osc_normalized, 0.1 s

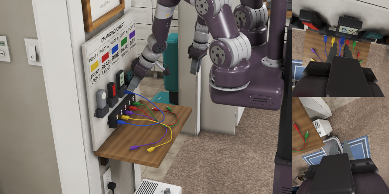R 348 -348 129, 17 -3 -98, -18 -98 -1, 21. L 507 6 193, 49 0 -87, 0 -100 0, 24. Base. Camera -161 1501 983, 34 -82 -46, -93 -36 -4

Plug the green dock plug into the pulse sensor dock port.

[0.000, 0.000, 0.000, 0.000, 0.000, 0.000, 0.56, -0.091, 0.086, 0.024, 0.000, 0.031, 0.013, 0.50, 0.000, 0.000, 0.000]
